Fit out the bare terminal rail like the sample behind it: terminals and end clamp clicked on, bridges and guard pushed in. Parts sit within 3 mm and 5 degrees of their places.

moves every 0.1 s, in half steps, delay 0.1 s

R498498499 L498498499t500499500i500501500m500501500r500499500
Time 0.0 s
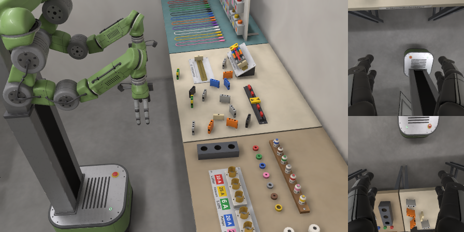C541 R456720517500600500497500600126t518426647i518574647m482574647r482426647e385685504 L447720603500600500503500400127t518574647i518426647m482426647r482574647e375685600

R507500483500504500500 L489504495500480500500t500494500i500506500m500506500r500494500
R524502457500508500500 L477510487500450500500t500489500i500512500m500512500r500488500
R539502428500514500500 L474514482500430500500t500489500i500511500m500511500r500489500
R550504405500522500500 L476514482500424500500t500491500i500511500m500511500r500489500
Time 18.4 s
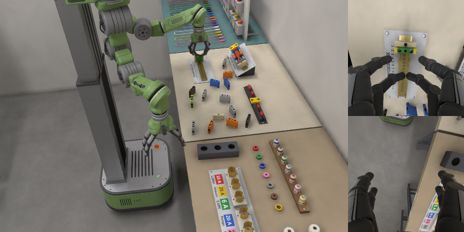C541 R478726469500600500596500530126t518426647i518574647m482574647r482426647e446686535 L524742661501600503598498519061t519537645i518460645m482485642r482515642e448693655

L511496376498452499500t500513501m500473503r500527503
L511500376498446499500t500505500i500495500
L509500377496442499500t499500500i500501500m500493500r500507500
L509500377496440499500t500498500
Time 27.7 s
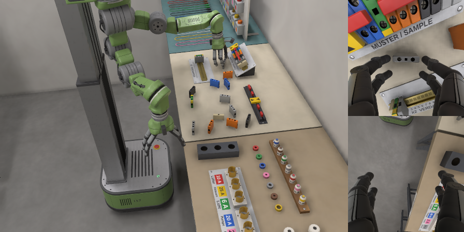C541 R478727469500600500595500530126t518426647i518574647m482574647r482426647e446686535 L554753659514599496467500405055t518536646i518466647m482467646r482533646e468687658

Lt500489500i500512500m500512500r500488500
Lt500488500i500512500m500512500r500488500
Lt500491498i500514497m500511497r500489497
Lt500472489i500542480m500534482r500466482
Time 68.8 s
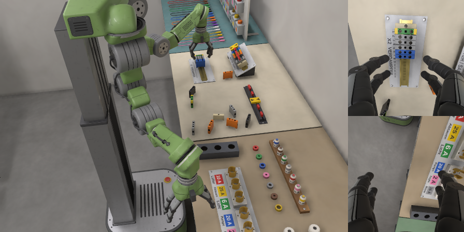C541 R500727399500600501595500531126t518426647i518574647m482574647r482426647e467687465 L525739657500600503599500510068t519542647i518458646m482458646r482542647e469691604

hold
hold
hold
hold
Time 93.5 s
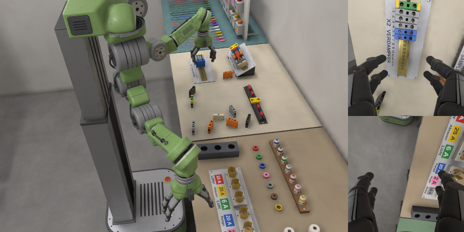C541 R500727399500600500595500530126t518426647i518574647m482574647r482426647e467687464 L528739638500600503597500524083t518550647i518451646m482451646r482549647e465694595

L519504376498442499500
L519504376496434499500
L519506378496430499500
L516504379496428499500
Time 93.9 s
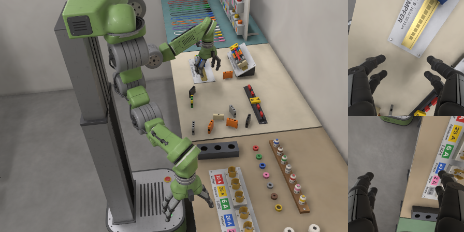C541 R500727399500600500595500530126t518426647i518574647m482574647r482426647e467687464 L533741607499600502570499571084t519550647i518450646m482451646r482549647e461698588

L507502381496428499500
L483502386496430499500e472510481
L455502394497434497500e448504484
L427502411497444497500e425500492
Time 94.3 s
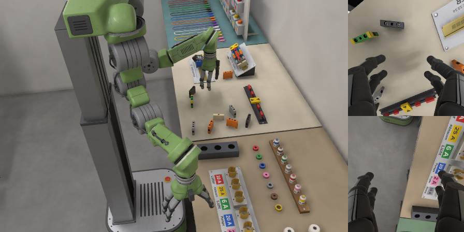C541 R500727399500600500595500530126t518426647i518574647m482574647r482426647e467687464 L529741586500600502532499595084t519550647i518450646m482451646r482549647e455701584

L413504429496454499500e418502502
L425508450496468499500e435504507
L449514468497482501500
L475510486497492501500
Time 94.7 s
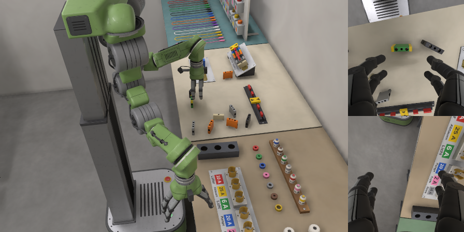C541 R499727399500600500595500530126t518426647i518574647m482574647r482426647e467687464 L514742574501600501507499600084t519550647i518450646m482451646r482549647e441702586

L492504498
hold
L497500501499500502500
hold
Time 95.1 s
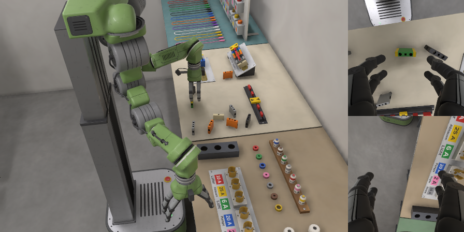C541 R500727399500600500595500530126t518426647i518574647m482574647r482426647e467687464 L513743573500600500506500600084t519550647i518450646m482451646r482549647e440702586

L497500501
hold
hold
L502500501
hold
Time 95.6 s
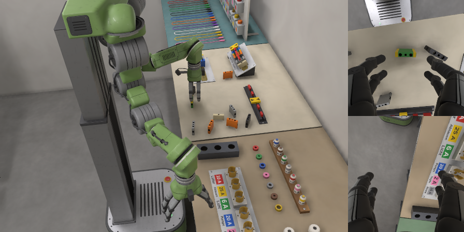C541 R500727399500600500595500530126t518426647i518574647m482574647r482426647e467687464 L513743573500600500506500600084t519550647i518450646m482451646r482549647e440702586

L499500502
hold
hold
L497520501t500496500i500503500m500503500r500497500
L497540501499498497500t500490500i500509500m500509500r500492500
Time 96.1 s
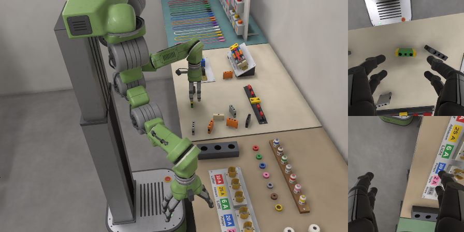C541 R500727399500600500595500530126t518426647i518574647m482574647r482426647e467687464 L513745573500600500506500600083t519549647i518451646m482451646r482549647e440703586

L497542501t500488500i500512500m500513500r500488500
L497532501i500512500m500512500r500488500
L497518501500500500500t500493500i500512500m500512500r500488500
L499508502t500490500i500512500m500512500r500488500
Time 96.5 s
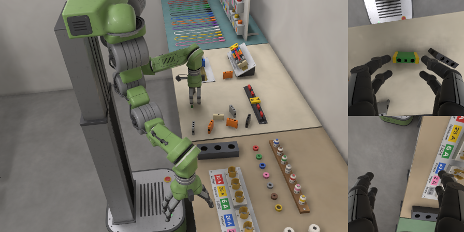C541 R500727399500600500595500530126t518426647i518574647m482574647r482426647e467687464 L513752573501600500505500600053t519535647i518466647m482467646r482533647e438706586

Lt500488500i500512500m500512500r500488500
Lt500498500i500499500m500512500r500488500
Lt500490497i500514497m500511497r500488497
Lt500470488i500542481m500534482r500465482
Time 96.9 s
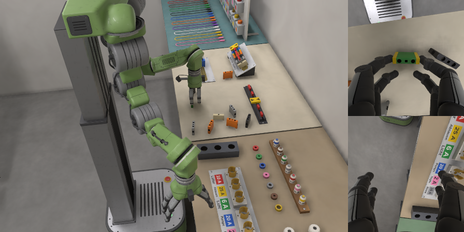C541 R500727399500600500595500530126t518426647i518574647m482574647r482426647e467687464 L513752573501600500505500600048t519532647i518468647m482480646r482520646e438706586

L497496501t500455476i500560460m500549463r500451462
L497472501t500451470i500564451m500543463r500457462
L501446503500502500500t500450470i500565450m500537470r500462469
L515428511500510500500
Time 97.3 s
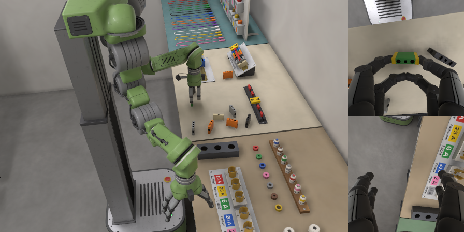C541 R500727399500600500595500530126t518426647i518574647m482574647r482426647e467687464 L513747573501600500506500600045t519529645i518468646m482496637r482505638e439704586

L533426523500520500500i500566449
L559452541500532500500m500537469r500462467
L580482560502542501500
L576496578502550501500
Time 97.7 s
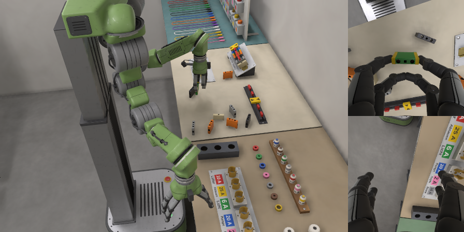C541 R499727398500600500595500530126t518426647i518574647m482574647r482426647e467687464 L525736581500600499528500596045t519529645i518468646m482495638r482504639e452697584

L558500591500554500500
L529500603501558498500
L504498610503562499500
L486498613503564499500
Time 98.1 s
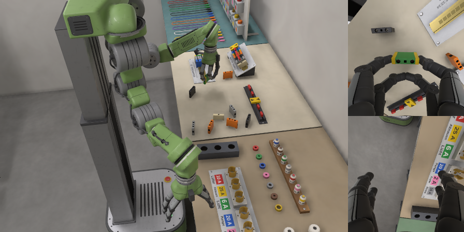C541 R500727399500600500595500530126t518426647i518574647m482574647r482426647e467687464 L533736606499600499570501571045t519529645i518468646m482495638r482504639e460693587

L480500613501562498500
L477502614503560499500
L479500617503558499500
L479500617503552499500
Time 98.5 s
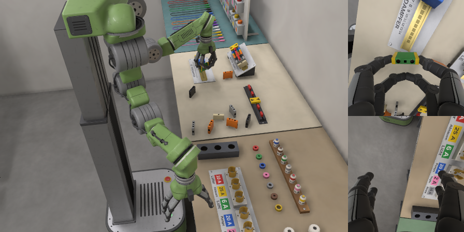C541 R500727399500600500595500530126t518426647i518574647m482574647r482426647e467687464 L528736630500600499594500534045t519529645i518468646m482495638r482504639e463689592

L479504615503546499500
L483526597502536501500
L486546573502526501500
L490552539503514499500
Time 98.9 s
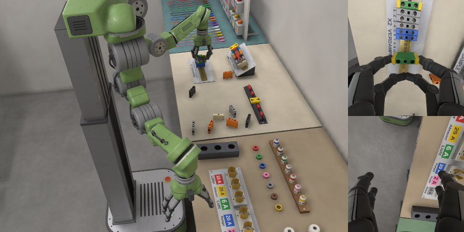C541 R500727399500600500595500530126t518426647i518574647m482574647r482426647e467687464 L525743649499600499599501510045t519528645i518468646m482495638r482504639e467688600

L496546513
L498528499
hold
L498500499
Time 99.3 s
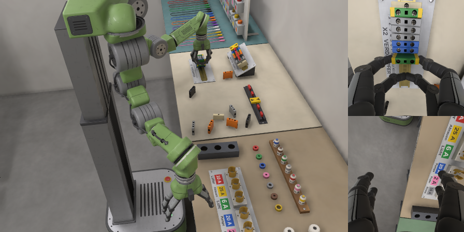C541 R500727399500600500595500530126t518426647i518574647m482574647r482426647e467687464 L525748650500600500600500510045t519528645i518468646m482495638r482504639e467691600

hold
L499502502
L499506504500502500500
L496512505500504500500
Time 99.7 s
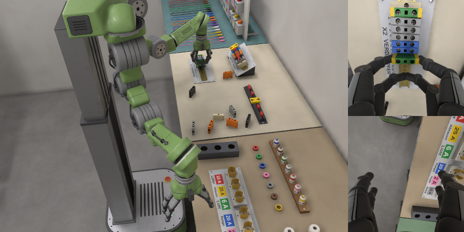C541 R500727399500600500595500530126t518426647i518574647m482574647r482426647e467687464 L525749650500600500600500509045t519528645i518468646m482495638r482504639e467691601

L495514503t499452472i501566448
L497512503
L497512503
L497514501
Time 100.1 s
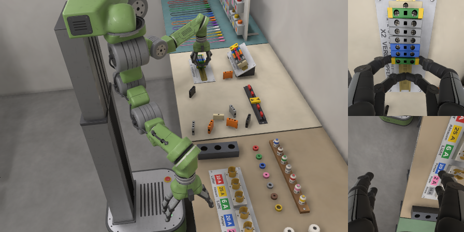C541 R500727399500600500595500530126t518426647i518574647m482574647r482426647e467687464 L525751651500600500600500508045t518528645i518468646m482495638r482504639e467692601

L498516499
L497522497500502500500
L495528496t500453473i501567450
L493532496
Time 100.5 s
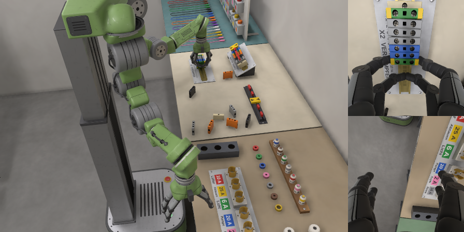C541 R499727398500600501595500530126t518426647i518574647m482574647r482426647e467687464 L525752651501600502600499507045t518527645i518467644m482495638r482504639e466693600

L493532496t500453471i500566454
Le499486502
hold
hold
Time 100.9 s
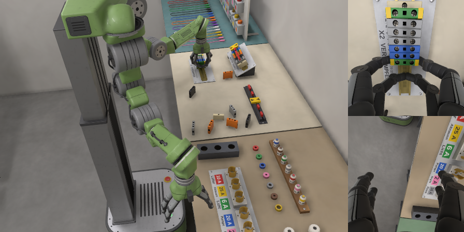C541 R499727398500600501595500530126t518426647i518574647m482574647r482426647e467687464 L525753651501600503600499508045t518527643i518467643m482495638r482504639e466693600

L496514499496500501500t501462483i500556473m500530478r500469477
L500500500500500500500t500486496i500522496m500512494r500488494
L501498503t500501500i500500501m500501500r500499500
L499494502m500499500r500501500
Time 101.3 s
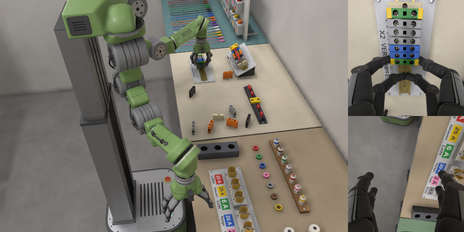C541 R500727399500600500595500530126t518426647i518574647m482574647r482426647e467687464 L525752651500600504600499508047t518528644i518465644m482494640r482506640e466693600

L500470500t500502499i500500499
L508446494t500502499i500500499m500499499r500501499
L539446468498498499500t500505501i500497500m500492501r500507501
L571464440t500512503i500489502m500476506r500523505
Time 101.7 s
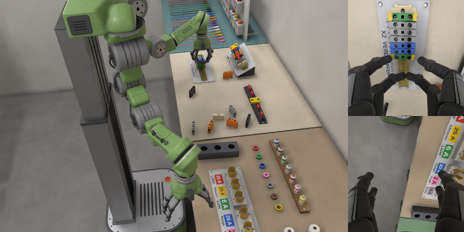C541 R499727399500600500595500530126t518426647i518574647m482574647r482426647e467687464 L531743646501600503600499509056t518533644i518462644m482488640r482511641e468690600

Re500502500 L591480428497496501500t500517503i500484502m500467506r500534506e549474498
L596492425496496501500t501517502i500484502m500468505r500533505e555478498
L594498426496496499500t501510501i500491501m500479502r500522502e560486495
L586502430t500503500i500497500r500511500
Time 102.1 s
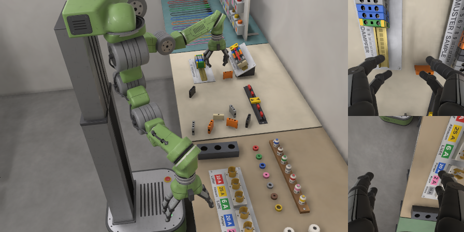C541 R500727399500600500595500530126t518426647i518574647m482574647r482426647e467687464 L550741632499600501599501511090t518551647i518446647m482455647r482545647e480685599

L567506445499498497500t500499500i500502500m500495500
L545512464499498497500i500503500
L520510481i500504500r500501500
Lr500501500
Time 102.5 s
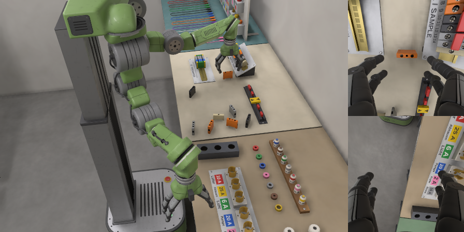C541 R500727399500600500595500530126t518426647i518574647m482574647r482426647e467687464 L561743623500600500599500512086t518550647i518448647m482451647r482549647e488685598

hold
hold
hold
hold
hold
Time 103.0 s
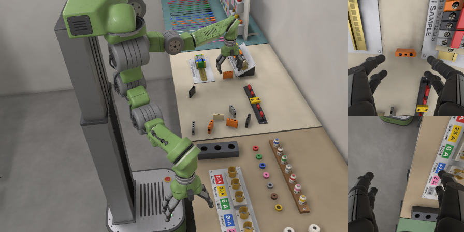C541 R500727399500600500595500530126t518426647i518574647m482574647r482426647e467687464 L561743623500600500599500512085t518550647i518450647m482450647r482550647e487685598

hold
L496520501t500495500i500506500m500505500r500495500
L496538501497498501500t500489500i500511500m500510500r500489500
L497540501t500489500i500512500m500511500r500488500
L499532502500500500500t500492500i500512500m500512500r500488500
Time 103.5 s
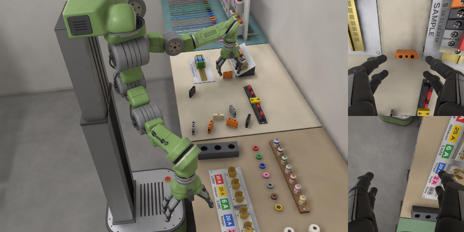C541 R500727399500600500595500530126t518426647i518574647m482574647r482426647e467687464 L560750623499600499599501513066t518541647i518459647m482459647r482541647e488687598

L497520501t500493500i500512500m500512500r500488500
L497508501t500490500i500512500m500512500r500488500
Lt500488500i500512500m500513500r500488500
Lt500500499i500499500m500513500r500488500
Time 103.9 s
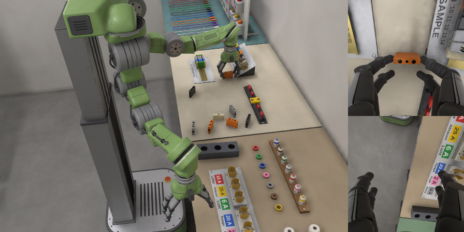C541 R500727399500600500595500530126t518426647i518574647m482574647r482426647e467687464 L560752623500600500599501513048t518533647i518469647m482473647r482527647e488688598

Lt500481494i500528490m500525490r500476490
Lt500462483i500552471m500544472r500456472
L498494499t500450471i500563451m500549456r500451456
L498470499m500536469r500464469
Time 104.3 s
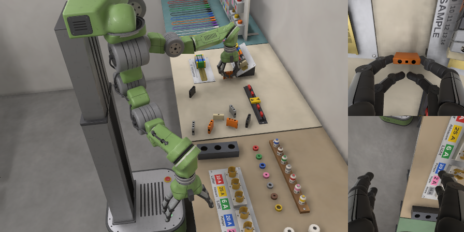C541 R500727399500600500595500530126t518426647i518574647m482574647r482426647e467687464 L560752623499600500599501513045t518531646i518470646m482495638r482505638e487688598

L495444503t500450471i500564450m500537469r500462470
L477426514i500565449
L456424528500502500500r500463469
L426452548
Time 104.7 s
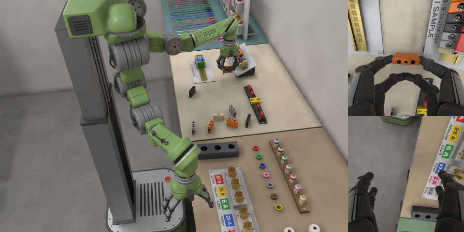C541 R500727399500600500595500530126t518426647i518574647m482574647r482426647e467687464 L557740625500600500599500513045t518530645i518470646m482495639r482504639e484684598

L405484565500502500500
L395500570499504502500
L397504571
L410524560
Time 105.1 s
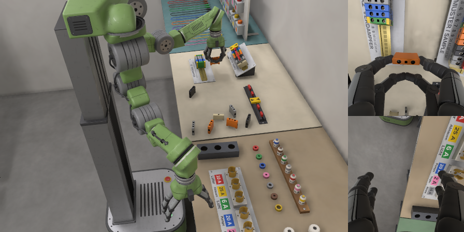C541 R499727399500600500595500530126t518426647i518574647m482574647r482426647e467687464 L537736638501600500599499510045t518530645i518470646m482495639r482504639e470685599

L430546545502502501500
L458554527
L485548508
L497528501
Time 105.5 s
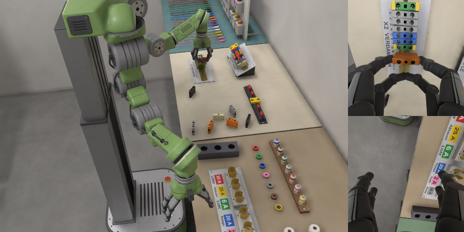C541 R500727399500600500595500530126t518426647i518574647m482574647r482426647e467687464 L525747647500600500600500509045t518530645i518470646m482495639r482504639e465689599

hold
L498500499500500500500
hold
hold
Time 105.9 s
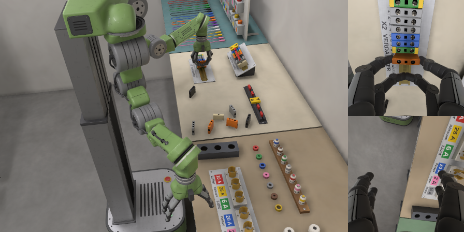C541 R500727399500600500595500530126t518426647i518574647m482574647r482426647e467687464 L525748646500600500600500509045t518530645i518470646m482495639r482504639e465690599

hold
L496504505500498500500
L495510509500496500500
L496514507
L497514503
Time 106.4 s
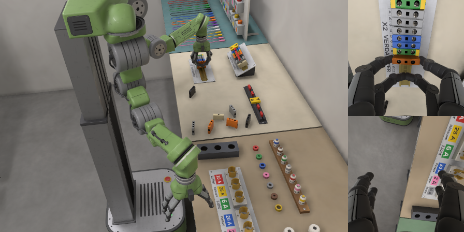C541 R500727399500600500595500530126t518426647i518574647m482574647r482426647e467687464 L525749648500600500599500511045t518530645i518470646m482495639r482504639e465690599

L497512501
L497512501
L496516501
L494522498
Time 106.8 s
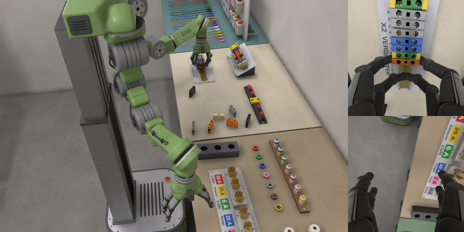C541 R500727399500600500595500530126t518426647i518574647m482574647r482426647e467687464 L525751648500600500599500511045t518529645i518469646m482495639r482504639e465691599

L494528498t501452474m500538467r500463467
L494532498
Lt500452473i500566453
hold
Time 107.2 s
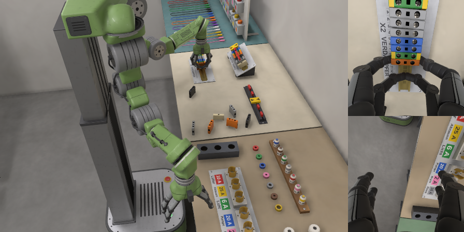C541 R499727398500600501595500530126t518426647i518574647m482574647r482426647e467687464 L525752648501600502599498511045t519529644i518469644m482495639r482504639e465692599

hold
L496514501497500501500t500473490i500541485m500522486r500478486
L497500501500500500500t501500500i500501501m500501500r500499500
L499498502t501501500i500500501m500500501r500500501
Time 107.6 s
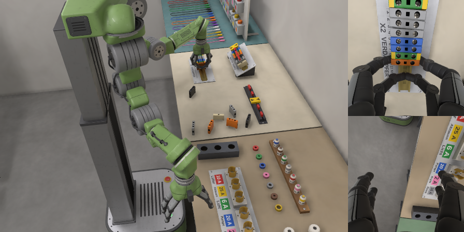C541 R500727399500600500595500530126t518426647i518574647m482574647r482426647e467687464 L525752648501600503599499511047t518530644i518468645m482494640r482505640e465692598

L499494502t500501500i500499500m500500499r500501500
L498468499t500501500m500500499r500501499
L499446489499502497500t500502500i500500499m500499499r500501499
Re500502500 L509448450498506499500t500509501i500493500m500484504r500516504e491476481
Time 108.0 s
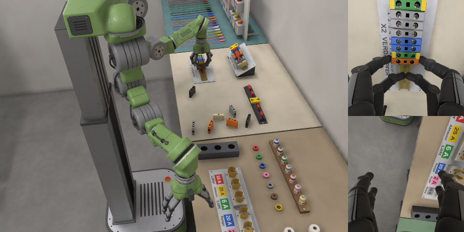C541 R500727399500600500595500530126t518426647i518574647m482574647r482426647e467687464 L525747648501600503599498511051t519532644i518465645m482492640r482507640e464690598

L518466409499508502500t500515502i500486501m500470506r500531506
L525482386500512500500t500519502i500482502m500465506r500536506
L525496378498516499500i500487501m500473503r500527503
L525500378497516501500t500505500i500494500r500516500
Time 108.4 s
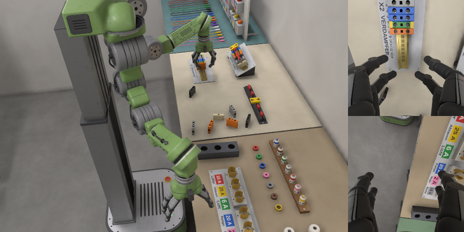C541 R500727399500600500595500530126t518426647i518574647m482574647r482426647e467687464 L530741624502600503600498502088t519551647i518448647m482457647r482542647e460688590

L525500378497518501500t500499500i500500499m500493500r500507500
L525500378496518499500i500503500
L524502380496520499500t500498500r500502500
L523502379497520501500
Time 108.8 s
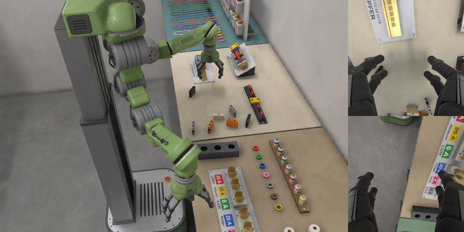C541 R500727399500600500595500530126t518426647i518574647m482574647r482426647e467687464 L535741601501600502599499490086t519551647i518449646m482451647r482549647e459689586

L525500378497520501500
L525500378497520501500
L525500378496520499500
L527498379496520499500
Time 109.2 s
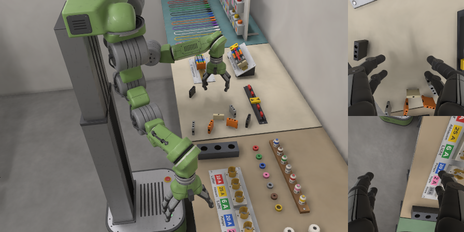C541 R500727399500600500595500530126t518426647i518574647m482574647r482426647e467687464 L540741575500600502597500475084t519550647i518450647m482451647r482550647e465690582

L524498380497518501500
Re500502500 L524498380498516499500e548488460
L526500380496516499500
L525500384496514499500
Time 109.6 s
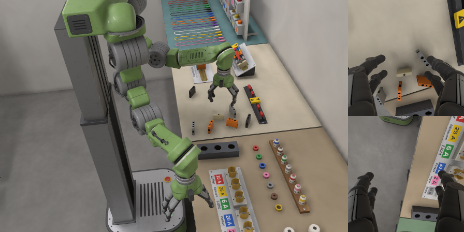C541 R500727399500600500595500530126t518426647i518574647m482574647r482426647e467688464 L546741548500600502593501462084t519550647i518450647m482451647r482550647e476688573

L523500390498512499500
L518506414498508499500
L511510443496504499500
L506508473496502499500
